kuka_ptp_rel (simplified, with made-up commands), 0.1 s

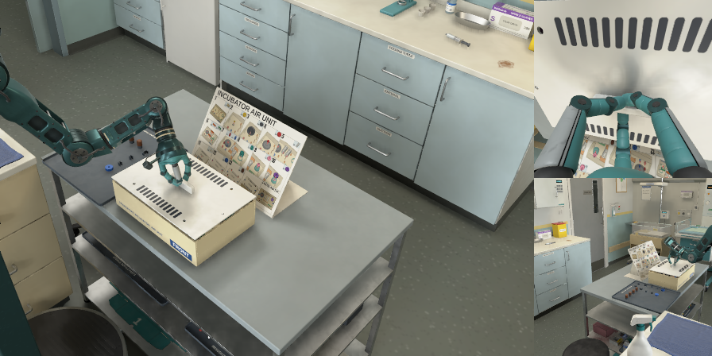R joints 20 24 86 -51 -105 -94, 459 -253 148, 4 -19 -98, 50 85 -14, 5, tips 0 -4 143, 4 3 150, -20 12 152. Torso joints 827. Base. Camera -417 -1290 1308, 60 47 -65, 64 -76 4

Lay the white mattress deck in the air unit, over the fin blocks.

PTP_REL {A1 -0.06, A2 -0.25, A3 -0.83, A4 0.20, A5 0.64, A6 0.90}
GRIP(45.1)
